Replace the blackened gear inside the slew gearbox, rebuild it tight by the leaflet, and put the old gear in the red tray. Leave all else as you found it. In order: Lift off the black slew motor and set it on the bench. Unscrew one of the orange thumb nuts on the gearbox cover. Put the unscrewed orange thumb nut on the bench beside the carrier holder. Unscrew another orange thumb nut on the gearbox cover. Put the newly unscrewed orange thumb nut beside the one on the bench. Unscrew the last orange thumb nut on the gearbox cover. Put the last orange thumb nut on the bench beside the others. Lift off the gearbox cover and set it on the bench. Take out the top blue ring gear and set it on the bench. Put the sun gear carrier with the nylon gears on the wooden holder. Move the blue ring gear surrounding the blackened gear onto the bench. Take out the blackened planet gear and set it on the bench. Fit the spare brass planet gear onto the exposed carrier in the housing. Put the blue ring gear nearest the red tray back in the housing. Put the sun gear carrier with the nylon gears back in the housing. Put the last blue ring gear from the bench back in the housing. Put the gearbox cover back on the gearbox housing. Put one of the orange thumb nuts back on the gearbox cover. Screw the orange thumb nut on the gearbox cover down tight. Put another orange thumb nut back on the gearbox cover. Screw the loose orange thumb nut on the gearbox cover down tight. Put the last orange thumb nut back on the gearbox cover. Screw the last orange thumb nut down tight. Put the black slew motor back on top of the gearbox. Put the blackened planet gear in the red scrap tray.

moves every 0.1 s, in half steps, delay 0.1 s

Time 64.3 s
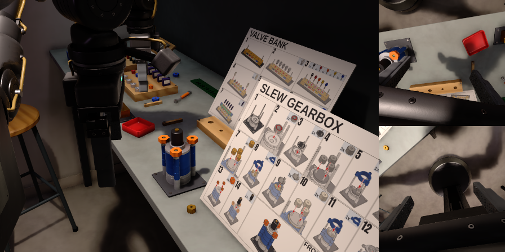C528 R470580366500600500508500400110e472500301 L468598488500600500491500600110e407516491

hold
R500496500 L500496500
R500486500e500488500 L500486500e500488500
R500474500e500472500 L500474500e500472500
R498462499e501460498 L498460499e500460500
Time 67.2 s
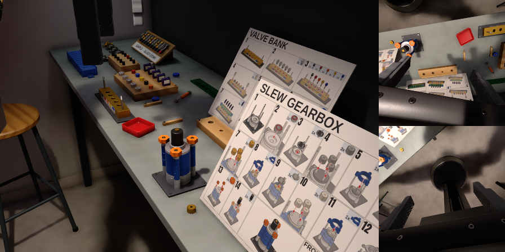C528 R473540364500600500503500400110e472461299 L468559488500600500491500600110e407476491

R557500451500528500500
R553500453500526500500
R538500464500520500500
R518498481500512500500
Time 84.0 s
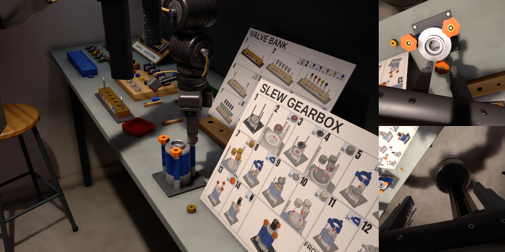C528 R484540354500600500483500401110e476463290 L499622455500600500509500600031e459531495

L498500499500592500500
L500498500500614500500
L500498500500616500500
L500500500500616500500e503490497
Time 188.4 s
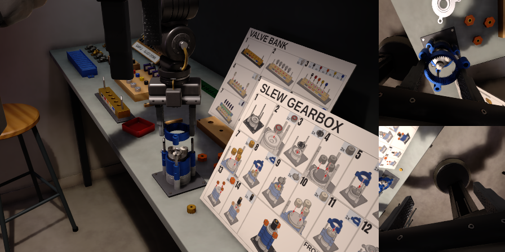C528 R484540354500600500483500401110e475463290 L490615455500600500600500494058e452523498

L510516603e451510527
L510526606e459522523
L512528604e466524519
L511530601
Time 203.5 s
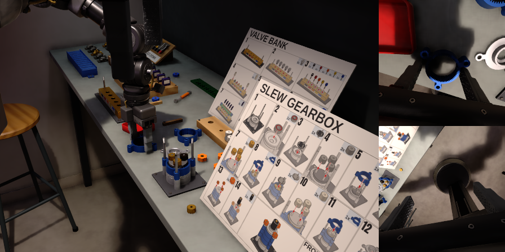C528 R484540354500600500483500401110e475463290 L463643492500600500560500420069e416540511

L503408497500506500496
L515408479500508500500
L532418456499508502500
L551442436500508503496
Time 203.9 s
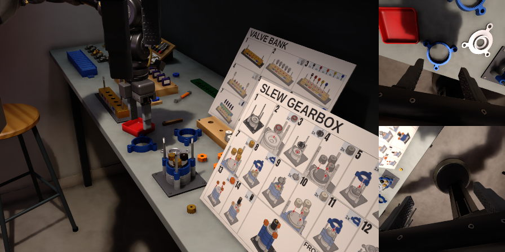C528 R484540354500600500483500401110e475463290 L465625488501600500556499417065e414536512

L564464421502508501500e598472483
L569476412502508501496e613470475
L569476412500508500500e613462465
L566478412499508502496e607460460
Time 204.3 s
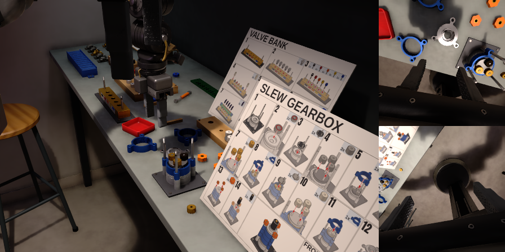C528 R484540354500600500483500401110e476463290 L479619471500600501551501414057e435530507

L565480414499508502500e607466451
L560496422500508500496e594484451
L552516432498508499500
L532544459498506499496
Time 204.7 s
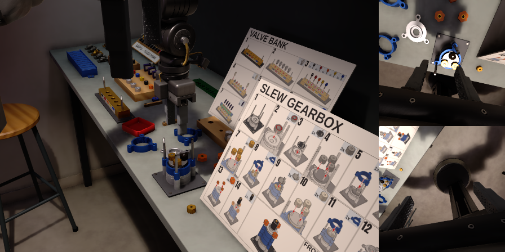C528 R484540354500600500483500401110e475463290 L491618455500600501546501411049e455526497

L513556485
L500562500500500500496
L497556503
L499542502500500500496
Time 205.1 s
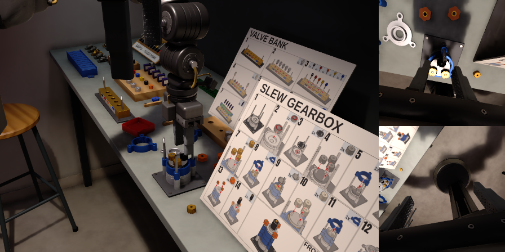C528 R484540354500600500483500401110e475463290 L493630453500600500545500411041e460533494

L500528500498502499500
L501512498498500499496
hold
L497500500500500500496
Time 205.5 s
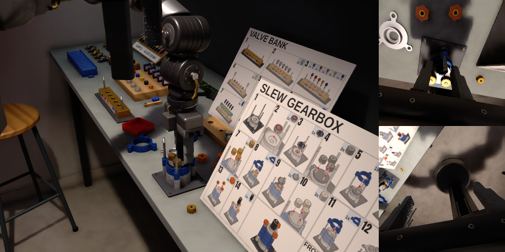C528 R484540354500600500483500401110e475463290 L493633453500600500545500411033e460535494

hold
L500500500500500500496
hold
L500498500500500500496
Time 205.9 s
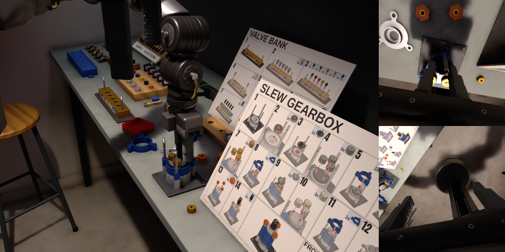C528 R484540354500600500483500401110e475463290 L493634453500600500545500411025e460535494

hold
L500500500500500500496
hold
L500500500500500500496
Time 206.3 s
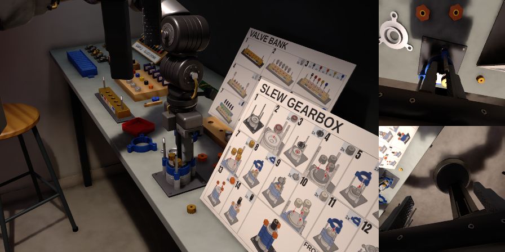C528 R484540354500600500483500401110e475463290 L493633453500600500545500411017e460535494

hold
L498500499500500500496
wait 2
L500478500
L500454500
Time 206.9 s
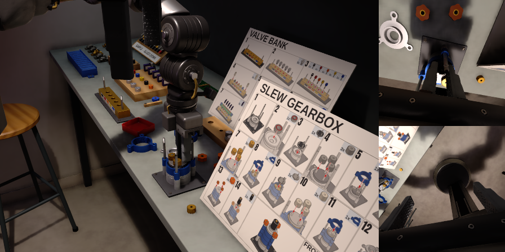C528 R484540354500600500483500401110e475463290 L493632453500600500545500411016e459535495

L500434500
L498426499
L497416500500496500500e487438500
L491418508502494501500e483428501
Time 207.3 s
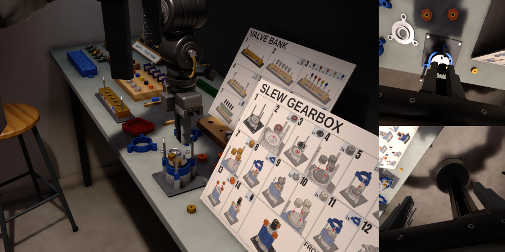C528 R484540354500600500483500401110e475463290 L493617453501600500546499411016e457526496

L467456527502492501500e462454517
L442506548500490500500e436494535
L426542560500490500500e422530546
L427554562500492500500e416552547
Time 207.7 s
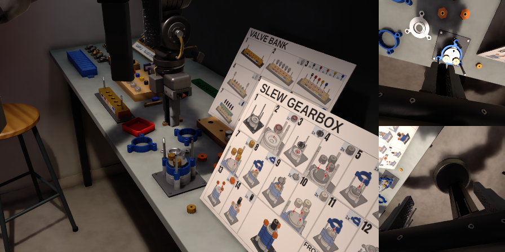C528 R484540354500600500483500401110e476463290 L483615461500600500551500414016e445522502

L428562560500492500500e417554540
L436568551500490500500
L455582535500490500500
Re500500500 L473596519502492501500e488552505
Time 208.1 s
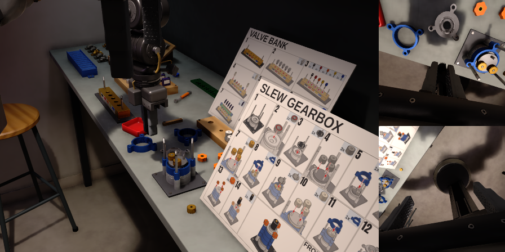C528 R484540354500600500483500401110e476463290 L470630472500600500557500418016e431533508

L491592508500494500500e507546498
L497580503501494498500e515538494
L502558501e511530496
L500534497e508520496
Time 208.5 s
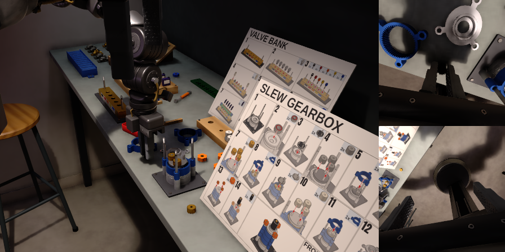C528 R484540354500600500483500401110e475463290 L469647473500600501560501420016e434542507

L500512497
hold
hold
hold
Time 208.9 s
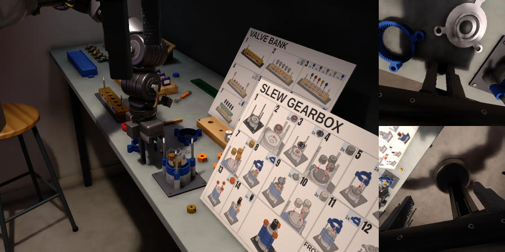C528 R484540354500600500483500401110e475463290 L469648473500600501560500420017e434542507

L500502500499500502510
hold
hold
hold
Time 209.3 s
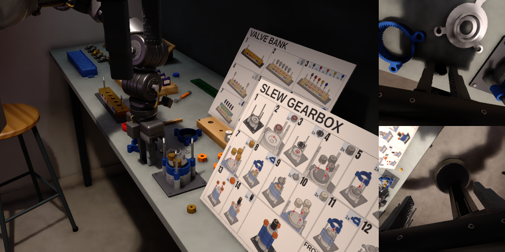C528 R484540354500600500483500401110e475463290 L469648473500600500560500420027e434542507

L500486500
L500462500
L498432499500504500500
L498406499500508500500
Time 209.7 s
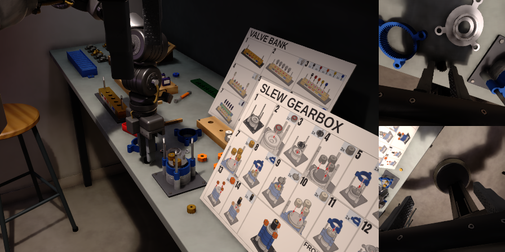C528 R484540354500600500483500401110e475463290 L469641473500600500559500419027e431540508

L501392496500510500508
L505390491500512500500
L517412470500512500500e519462493
L534446437502512501500e571462478
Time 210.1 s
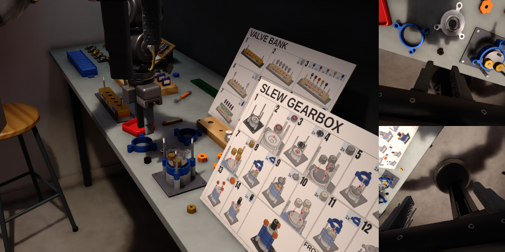C528 R484540354500600500483500401110e475463290 L470620470501600500553499415035e428532509

L551476412502512501500e614454458
L557492401500510503500e625462445
L558498400499510502500e622472433
L551502402500510500500
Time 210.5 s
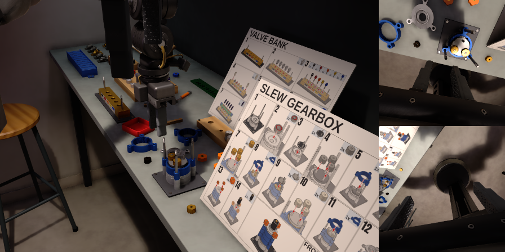C528 R484540354500600500483500401110e475463290 L481617451500600500546501411035e452525498

L553500400498512499500
L554500402498510499500
L552512408500510500500
L548532415500512500500e577514421
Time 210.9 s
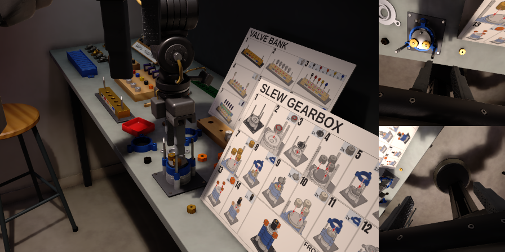C528 R484540354500600500483500401110e475463290 L492618431500600501539500408035e473524482

L534560437500512500500
L517588470498512499500
L504594495498510499500
L499578504498508499500
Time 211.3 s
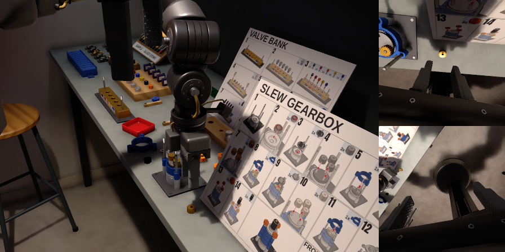C528 R484540354500600500483500401110e475463290 L497634422500600500531501405035e481535473

L497552503
hold
hold
L500498500
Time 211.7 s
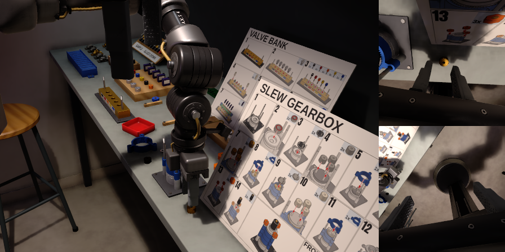C528 R484540354500600500483500401110e475463290 L497640423500600500529500404035e482540472

hold
L500510500500490500496
L503528497500470500500
L505538494500468500500
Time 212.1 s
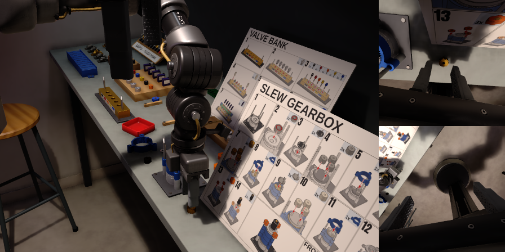C528 R484540354500600500483500401110e475463290 L497643423500600500538500408031e482542472

L503534497500482500496
L500522500
L500510500500498500496
hold
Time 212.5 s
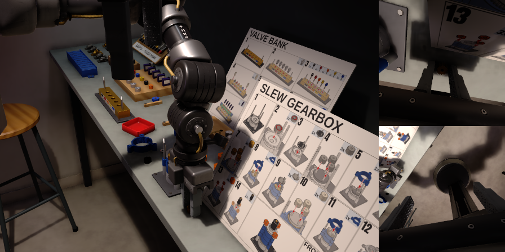C528 R484540354500600500483500401110e475463290 L497648422500600500546500411023e482546471

L498498499500500500496
hold
L500500500500500500496
hold
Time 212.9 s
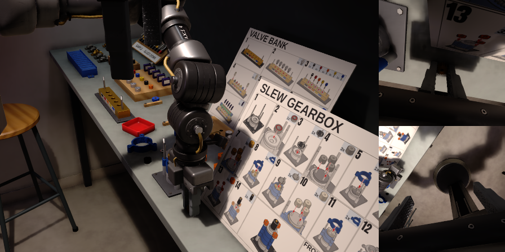C528 R484540354500600500483500401110e475463290 L497648422500600500546500411017e482546471

L500488500500500500496
L500464500
L500436500500500500496
L497414500
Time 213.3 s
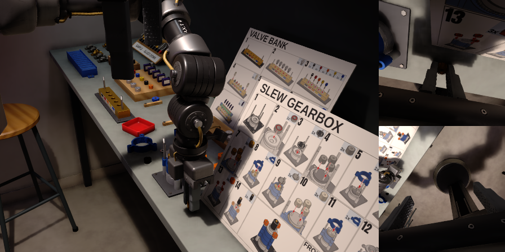C528 R484540354500600500483500401110e475463290 L497641422500600500546500411016e482542472

L498402509
L496404523
L494420547
L491442573
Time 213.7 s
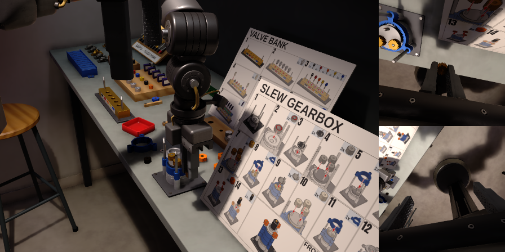C528 R484540354500600500483500401110e475463290 L497622427500600500546500411016e477529478

L488458592500500500500e430466567
L487464599e426458563
L486482591e433472551
L489510575e448500540
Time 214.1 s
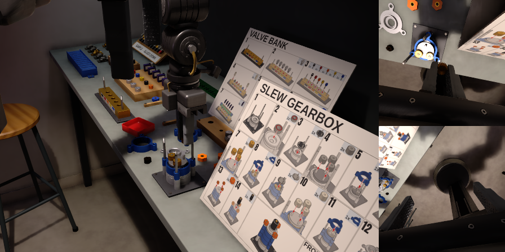C528 R484540354500600500483500401110e476462290 L494615446500600500546499411016e462522491

L493536552
L498548524
L500540506
L500520500e502520501
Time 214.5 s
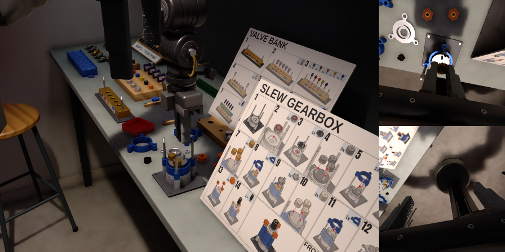C528 R484540354500600500483500401110e475463290 L493623453500600500546500411016e459527495

hold
hold
hold
hold
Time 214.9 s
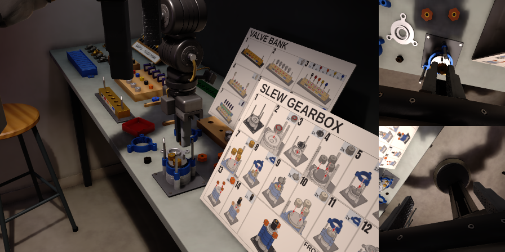C528 R484540354500600500483500401110e475463290 L493623453500600500546500411016e458528495

L501514498500502500500
L501526498
L498532499
L500530500
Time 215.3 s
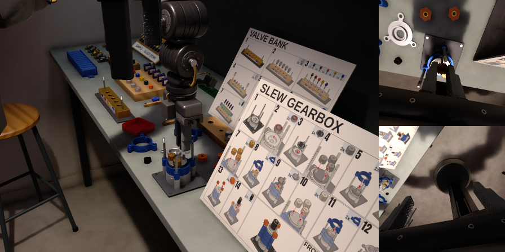C528 R484540354500600500483500401110e475463290 L493628453500600500545500411016e459531494

L500524500
L500518500
L500516500
L500516500
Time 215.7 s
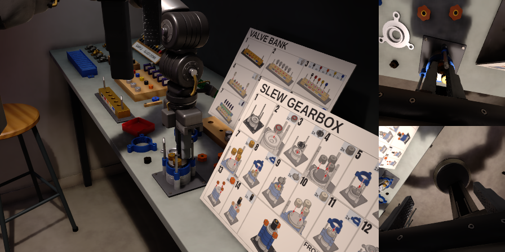C528 R484540354500600500483500401110e475463290 L493632453500600500545500411016e460533494

L500510500
hold
hold
L500500500500500500510
hold
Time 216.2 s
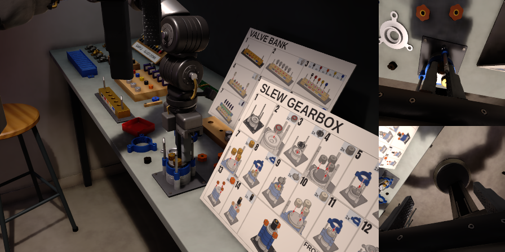C528 R484540354500600500483500401110e475463290 L493633453500600500545500411016e460534494

hold
hold
L498488499
L498468499
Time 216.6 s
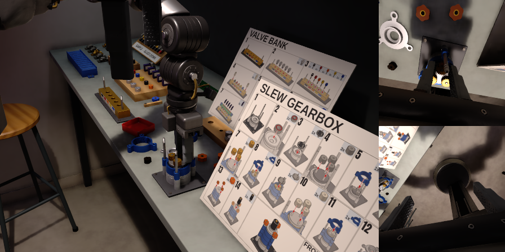C528 R484540354500600500483500401110e475463290 L493633453500600500545500411026e460534494

L500448500
L500436500
L498426499500498500500e489454501
L497416500500496500500
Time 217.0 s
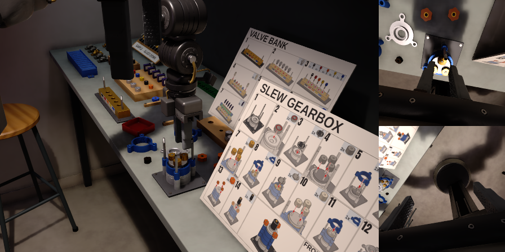C528 R484540354500600500483500401110e475463290 L493620453501600500545500411026e458527495

L485432518502494501500
L464468548500492503500
L446508570499492502540
L439534579500492500540
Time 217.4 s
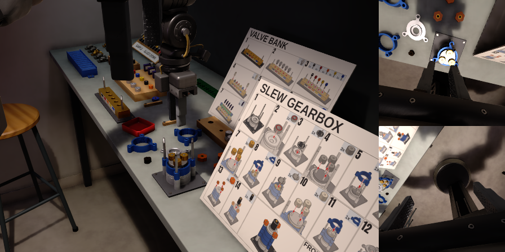C528 R484540354500600500483500401110e475463290 L487612461500600500550500413026e446524501

L440544578500492500540
L441544576500492500528e414530534
L442544574500494500500
L442542574500494500500
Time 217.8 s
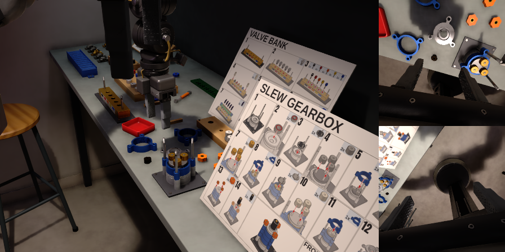C528 R484540354500600500483500401110e475463290 L475621477500600500554499416066e428531509

L441548573502492501500
L448554568501492498500
L461560553501494498500
L477558530500494500500
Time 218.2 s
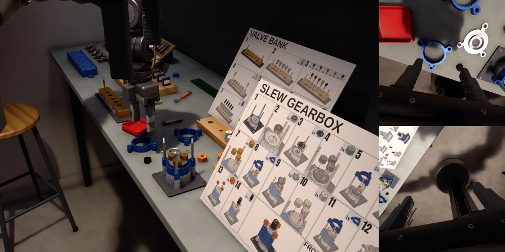C528 R484540354500600500483500401110e475463290 L464633491500600500558499419069e414537512

L492542509
L499520502
hold
hold
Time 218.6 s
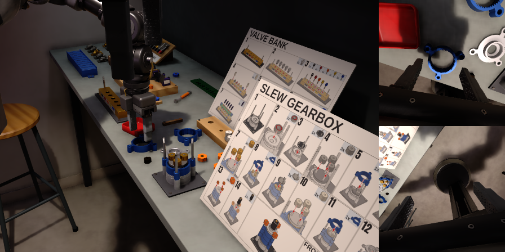C528 R484540354500600500483500401110e475463290 L463638492500600500560500420069e414538512

hold
hold
L501500498
L503500497
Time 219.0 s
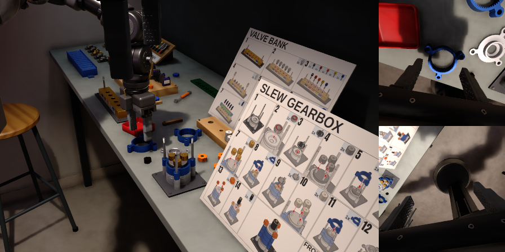C528 R484540354500600500483500401110e475463290 L463638492500600500560500420069e414538512

hold
hold
hold
L498514499
L497528500
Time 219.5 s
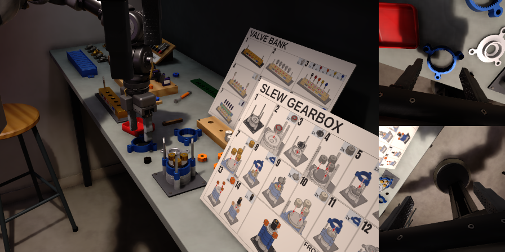C528 R484540354500600500483500401110e475463290 L463639492500600500560500420069e415538512

L497536500
L500534500e510514498
L500528500500502500500e507514498
L498518499501502498495
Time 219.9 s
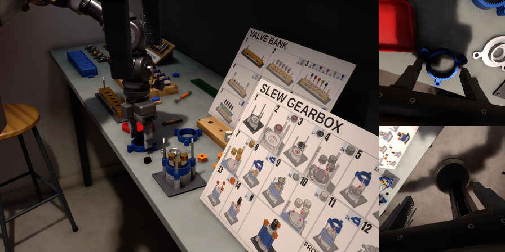C528 R484540354500600500483500401110e475463290 L463646492500600500560500420069e417541511

L498508499
hold
L500500500500498500495
hold
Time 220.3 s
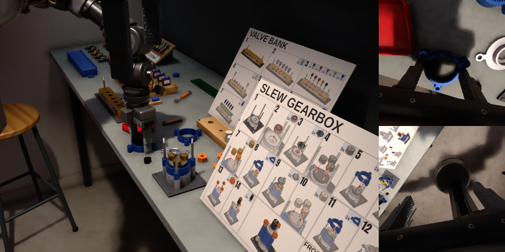C528 R484540354500600500483500401110e475463290 L463647492500600500559500419059e418541511

L500498500500500500495
hold
L500500500500500500495
hold
hold
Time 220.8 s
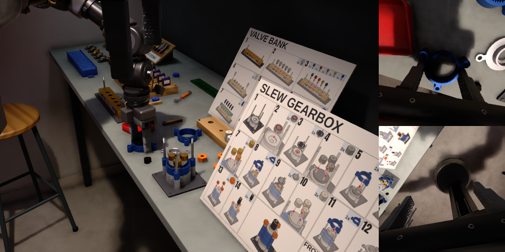C528 R484540354500600500483500401110e475463290 L463647492500600500559500420058e418541511

L501498498500500500504
hold
L500496500
L500476500500494500500
L498450499500486500500
L498424499500478500500
